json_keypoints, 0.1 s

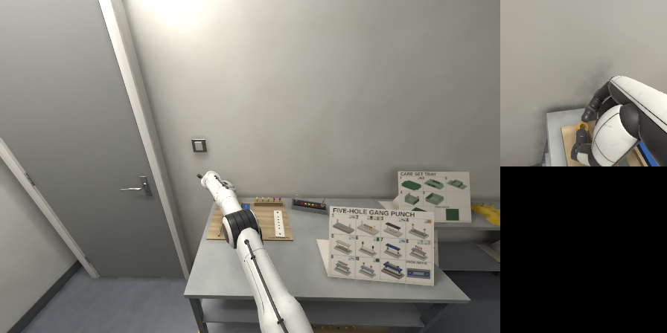R 951 70 42, 21 15 -97, 60 -80 0, 6, tips 25 46 154, 26 83 156, 9 63 92, -15 60 82, -31 58 74. Base. Camera 32 132 756, 85 -24 -46, -27 -96 0
{"arm": {"points": [926.2, 52.2, 158.2, 943.0, 80.9, 42.1, 958.8, 59.9, 42.2], "thumb": [24.7, 45.5, 154.2], "index": [25.9, 83.4, 156.4], "middle": [8.8, 62.9, 91.7], "ring": [-14.5, 59.7, 81.8], "little": [-30.7, 58.3, 73.9]}, "base": [0.0, 0.0, 0.000]}

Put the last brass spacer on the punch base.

{"arm": {"points": [913.4, 12.1, 180.9, 931.3, 39.8, 65.1, 943.9, 24.2, 65.0], "thumb": [24.7, 49.5, 153.2], "index": [26.4, 80.1, 154.9], "middle": [8.8, 63.9, 90.7], "ring": [-14.8, 60.1, 81.7], "little": [-30.0, 57.9, 74.6]}, "base": [0.1, -0.1, 0.000]}
